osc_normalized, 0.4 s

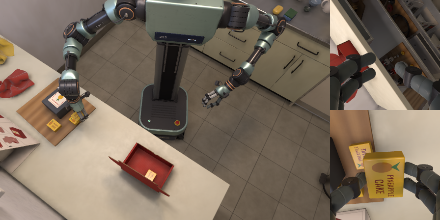R 431 -467 140, 8 -7 -99, 63 78 -1, 44, tips 0 -31 145, 12 30 147, -12 30 146. L 297 209 103, 45 -63 -64, -1 71 -71, 25, tips 0 22 145, 12 -20 147, -12 -20 147. Base. Camera 903 -87 1244, -44 5 -90, -5 100 8

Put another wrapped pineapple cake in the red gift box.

[-0.003, -0.005, -0.001, -0.004, 0.001, 0.000, 0.54, 0.000, 0.000, 0.000, 0.000, 0.000, 0.000, 0.000, 0.000, 0.000, -0.003, -0.004, 0.002, 0.000, 0.000, 0.000, 0.62, 0.000, 0.000, 0.000, 0.000, 0.000, 0.000, 0.000, 0.000, 0.000, 0.048, 0.202, 0.035]
